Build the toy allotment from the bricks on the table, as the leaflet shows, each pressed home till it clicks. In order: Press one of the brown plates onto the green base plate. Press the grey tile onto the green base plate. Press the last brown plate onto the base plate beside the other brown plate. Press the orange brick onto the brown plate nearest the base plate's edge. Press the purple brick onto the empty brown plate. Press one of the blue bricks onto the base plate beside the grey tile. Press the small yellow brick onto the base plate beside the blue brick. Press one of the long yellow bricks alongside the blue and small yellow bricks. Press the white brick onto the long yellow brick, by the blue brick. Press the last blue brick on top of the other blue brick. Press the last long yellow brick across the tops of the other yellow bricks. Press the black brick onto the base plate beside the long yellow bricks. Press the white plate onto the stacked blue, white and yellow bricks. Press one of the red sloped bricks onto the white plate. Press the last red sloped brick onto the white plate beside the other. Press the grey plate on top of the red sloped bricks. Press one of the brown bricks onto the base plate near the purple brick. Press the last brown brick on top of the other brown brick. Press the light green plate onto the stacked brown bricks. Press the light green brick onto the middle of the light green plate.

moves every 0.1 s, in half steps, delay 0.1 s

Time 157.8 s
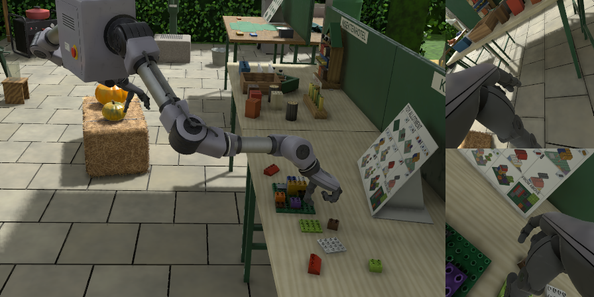C524 R585690578501600501599499512032t516513615i524578614m505543574r489540565l473538559e481630564 L404697804500600500416500446096t515512623i526395624m505394625r484394622l460398603e316615758

Rt500504498i500497499m500500497r500501498l500500498
Rt500498498i500502501m500500501r500500501l500500501
Rl500500501 B500499500
B496492500
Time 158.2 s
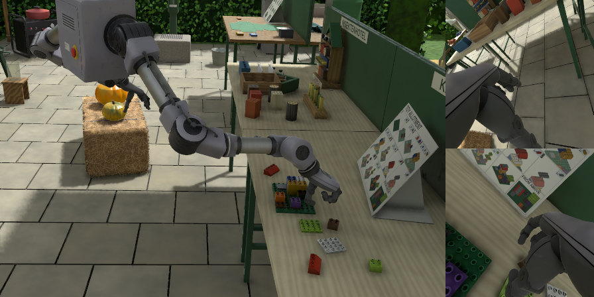C524 R585690578501600500599499512027t516517612i523575612m505544572r489541564l473538558e481630564 L404697804500600500416500446096t515512623i526395624m505394625r484394622l460398603e316615758

Ri500502500 B489480500
B480466500
B475456500
B472451500
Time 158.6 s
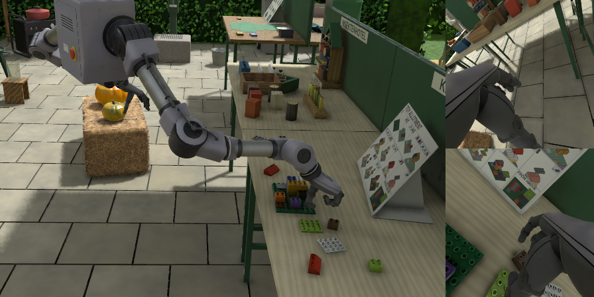C524 R586691574501600501599499512033t515513612i524579613m505544574r489540566l473538559e481630556 L404697799500600500416500446096t515512623i526395624m505394625r484394622l460398603e317615750

B472451500
B474455500
B480465500
B488480500
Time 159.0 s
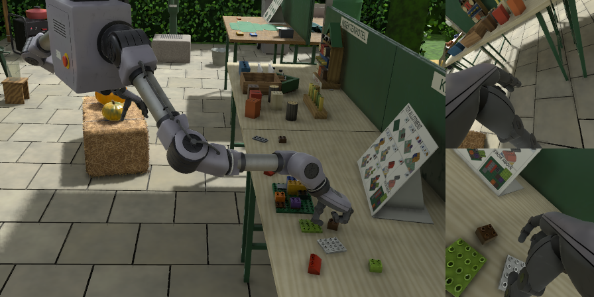C524 R587690546501600500599499512034t515513612i524580613m505544574r489540566l473538559e482630533 L405697772500600500416500446096t515512623i526395624m505394625r484394622l460398603e318615726

hold
hold
hold
hold
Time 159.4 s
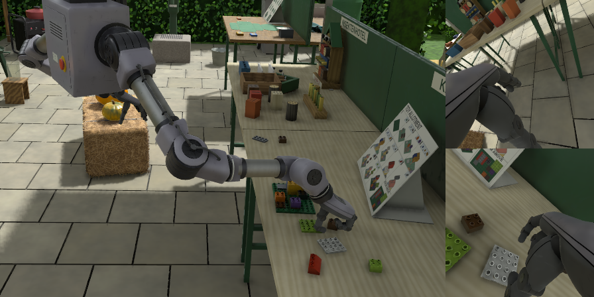C524 R587690541501600501599499512034t515513612i524580613m505544574r489540566l473538559e483630527 L406697767500600500416500446096t515512623i526395624m505394625r484394622l460398603e318615720

hold
hold
hold
R500510498
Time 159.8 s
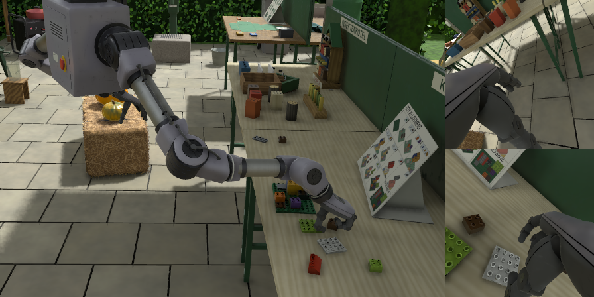C524 R587690541501600501599499512034t515513612i524580613m505544574r489540566l473538559e483630527 L406697767500600500416500446096t515512623i526395624m505394625r484394622l460398603e318615721

R499522496
R500534498
R500542498
R500542498
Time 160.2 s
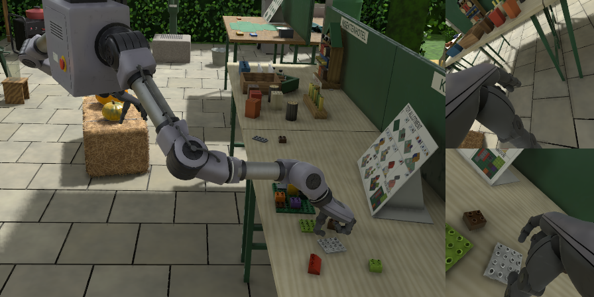C524 R587694541501600501599499512034t515513612i524580613m505544574r489540566l473538559e483632529 L406697767500600500416500446096t515512623i526395624m505394625r484394622l460398603e318615721

R500536498
R500524498
R500514498t500502498i500498498
R502508500t500505497i500495497
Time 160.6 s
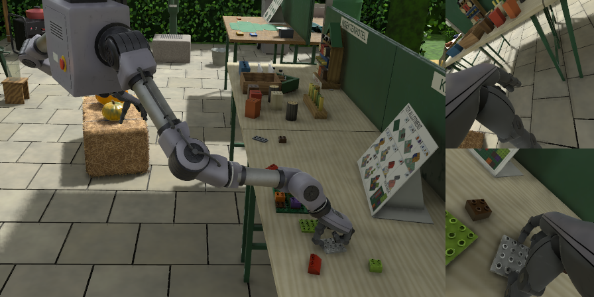C524 R587702540501600501599499512034t515513612i524580613m505544574r489540566l473538559e483635534 L406697767500600500416500446096t515512623i526395624m505394625r484394622l460398603e318615721

hold
Rt499500500i500501500
R498504500t501502500i500497500m500500499r500500499
Rt501506500i500494499m500500497r500500497l500500498
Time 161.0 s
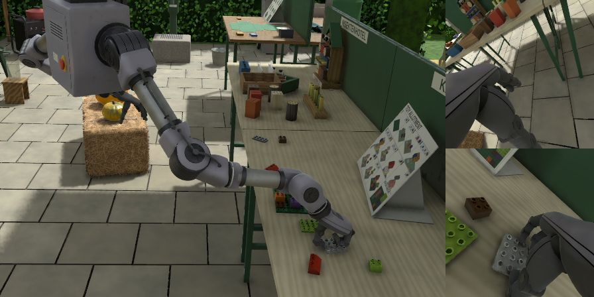C524 R588702540501600501599499512030t515516609i524577611m505544574r489540566l473538559e484635535 L406697767500600500416500446096t515512623i526395624m505394625r484394622l460398603e318615721

Rt501509499i499491498
R498502500m500500497r500500497l500500497
R500498500m500500497r500500497
R500492500m500500497r500500497l500500498
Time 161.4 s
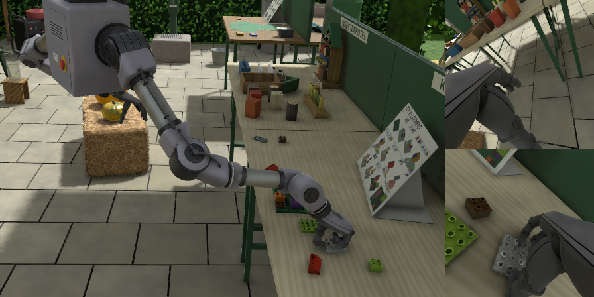C524 R588702540501600501599499512029t515516609i524577611m505544571r489540563l473538557e484635535 L406697767500600500416500446096t515512623i526395624m505394625r484394622l460398603e318615721

R500480500m500500497r500500497l500500498
R500468500500498500500
R501444508500496500500m500500497r500501497l500501498
R497428521500490500500
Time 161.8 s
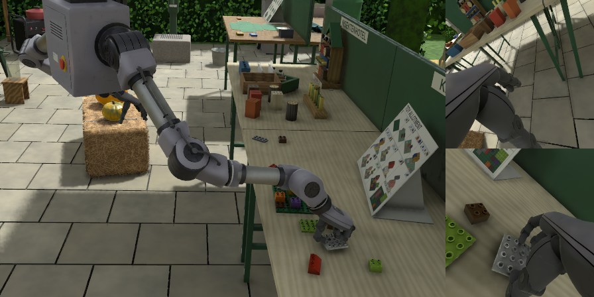C524 R587697540501600500599499513029t515516610i524577611m505544568r489540560l473538554e483634532 L406697767500600500416500446096t515512623i526395624m505394625r484394622l460398603e318615721

R493432541500480500500m500500497r500501498l500501498
R488452562500470500500
R486476576500466500500m500501498r500501498l500501498
R484492583500462502500
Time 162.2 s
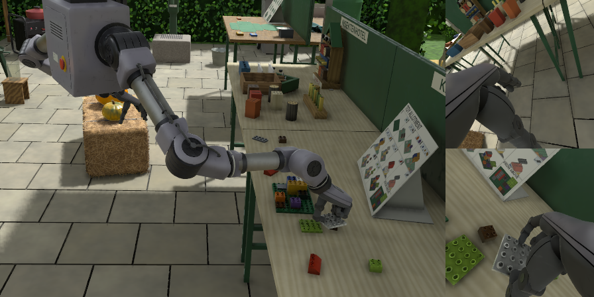C524 R586685550501600500596499528029t515516610i524577611m505544564r488541557l473539552e483629526 L406697767500600500416500446096t515512623i526395624m505394625r484394622l460398603e318615721

R485500585502460502500
R487500584502460500500
R484500583500462500500
R485500585500462502500
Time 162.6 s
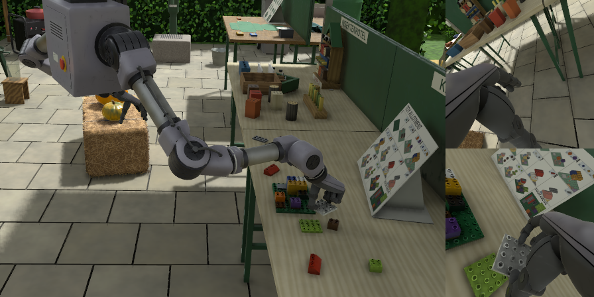C524 R583685568501600501584499554030t515516610i524577611m505545563r488542556l472540551e484632531 L406697767500600500416500446096t515512623i526395624m505394625r484394622l460398603e318615721

R485500585500462502500
R485500585502460500500
R484500583502460500500
R484500583500460502500
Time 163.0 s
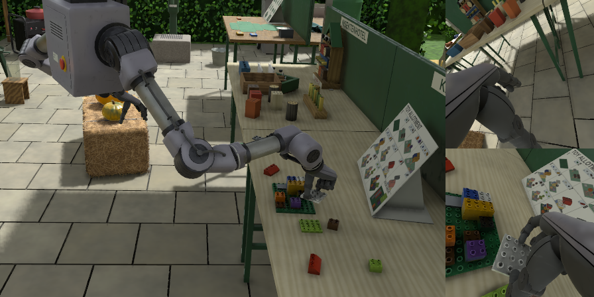C524 R579685585501600501566499575030t515516610i524577611m505545563r488542556l472540551e486637541 L406697767500600500416500446096t515512623i526395624m505394625r484394622l460398603e318615721

R486498582500462502500
R486498582500462500500
R485500585500462500500
R484500583500462500500
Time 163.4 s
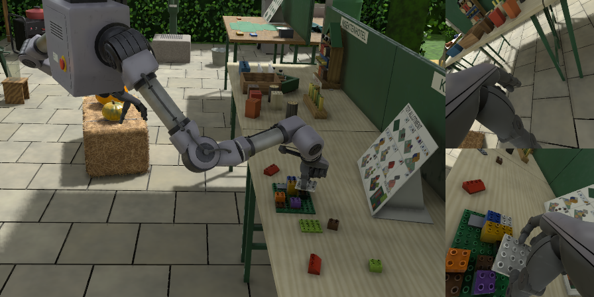C524 R576685602500600501542499591030t515516610i524577611m505545563r488542556l472540551e490641555 L406697767500600500416500446096t515512623i526395624m505394625r484394622l460398603e318615720

R486500576500464500500
R489502568500468500500
R492508549500478502500
R494514533500484502500
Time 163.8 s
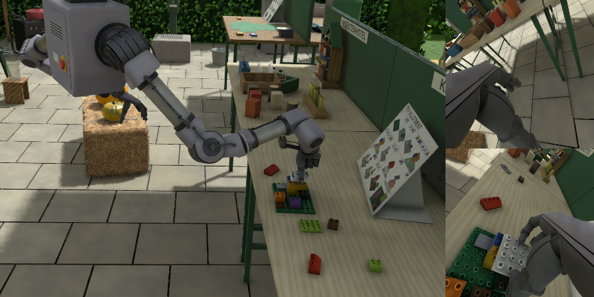C524 R573685617500600501520499598030t515516610i524577611m505545563r488542556l472540551e494641569 L406697767500600500416500446096t515512623i526395624m505394625r484394622l460398603e318615720

R496514517
R499510506
R500506500
hold
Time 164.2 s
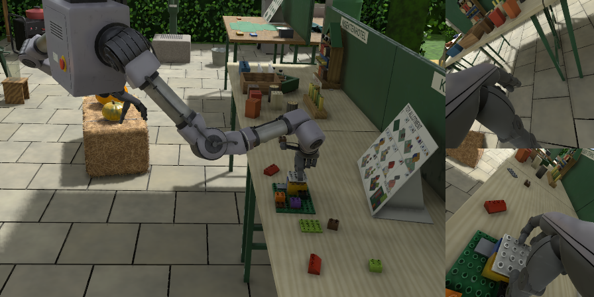C524 R573688621499600501515499599030t515516610i524577611m505545563r488542556l472540551e495640575 L406697767500600500416500446096t515512623i526395624m505394625r484394622l460398603e318615721

hold
R500502500
R500504502500502500500
R498508502
R498508502
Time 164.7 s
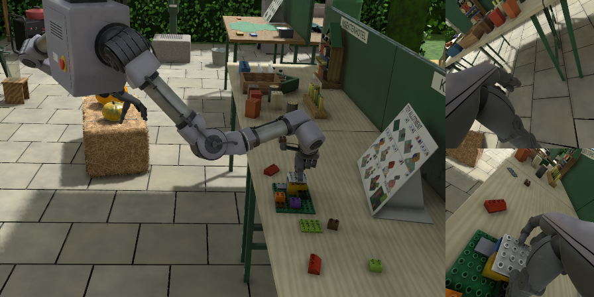C524 R573688621499600501515499599030t515516610i524577611m505545563r488542556l472540551e495640575 L406697767500600500416500446096t515512623i526395624m505394625r484394622l460398603e318615721

R500508500t502508498m500500499r500501500l500501500
hold
R500504500
R498504500
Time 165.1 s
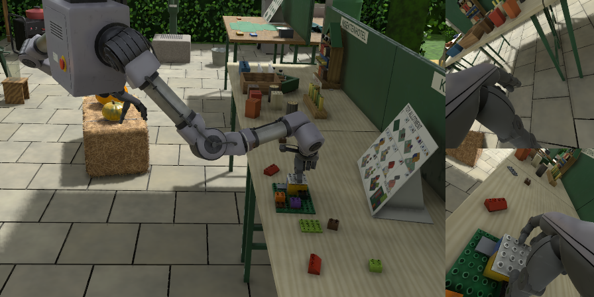C524 R573690621499600501516499599030t515516610i524577611m505545563r488543556l472540551e495641575 L406697767500600500416500446096t515512623i526395624m505394625r484394622l460398603e318615721

R498504500
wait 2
R498506500t503514497i499487495m500500501r500500501
R498508498t503519495i499482493
R496514499
R492520497498502502500
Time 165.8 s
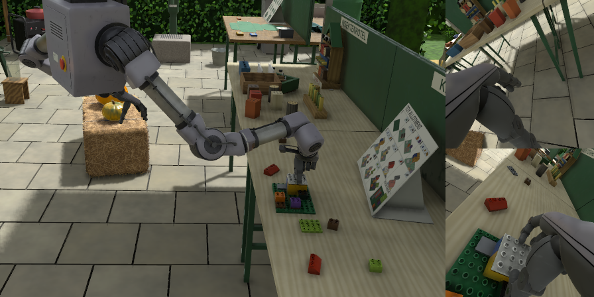C524 R573690621499600501516499599030t515516609i524577611m505545563r488543556l472540551e494641575 L406697767500600500416500446096t515512623i526395624m505394625r484394622l460398603e318615721

R490528497m500500499r500500499
R485536496496500502500
R483542494t502519496
R481548494496500502500
